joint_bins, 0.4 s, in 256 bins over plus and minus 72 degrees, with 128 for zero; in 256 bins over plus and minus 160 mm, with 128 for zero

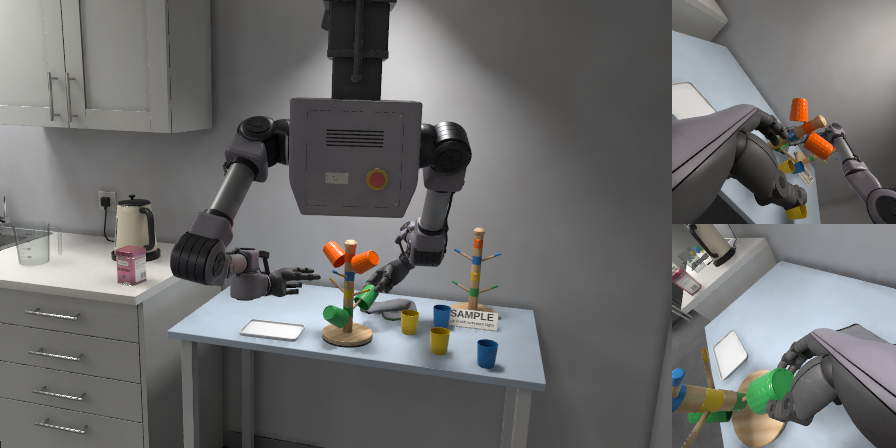R joints 26 -2 64 45 -94 -1, 479 -84 929, -65 54 -53, 76 49 -44, 42, tips 15 17 124, 23 75 125, 5 75 125, -12 43 55, -28 40 51. L joints -54 15 134 101 -28 1, 218 100 1055, 24 -97 -3, -95 -24 21, 71, tips 15 -4 125, 24 -90 126, 5 -90 125, -11 -41 66, -27 -38 59. Torso joints 616. Base. Camera -1390 22 1568, 98 1 -22, 2 -100 3

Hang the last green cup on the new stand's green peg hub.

123 125 130 125 131 127 73 128 128 128 128 128 128 128 128 128 128 128 128 128 128 128 128 128 128 128 128 128 189 128 128 128 128 128 128 128 128 128 128 128 128 128 128 128 128 128 128 128
